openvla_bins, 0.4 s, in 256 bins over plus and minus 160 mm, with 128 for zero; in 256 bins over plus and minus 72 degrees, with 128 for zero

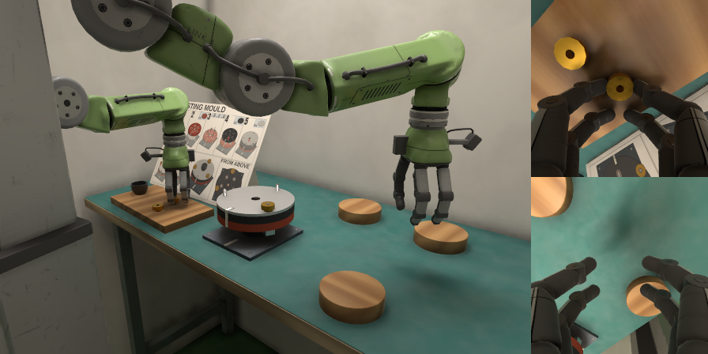R 272 58 678, 2 95 30, 3 30 -95, 49, tips 18 -33 147, 18 33 146, -18 33 147, -18 -32 147. L -238 57 1054, 1 95 30, -9 -30 95, 23, tips 18 20 146, 18 -20 146, -18 -12 144, -18 13 144. Base. Camera 406, -2 -95 -30

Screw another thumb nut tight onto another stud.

128 128 128 128 128 128 101 128 128 128 128 128 128 128 128 128 128 128 128 139 100 114 128 109 122 15 128 124 127 128 133 125 128 133 126 128 123 126 128 128 128
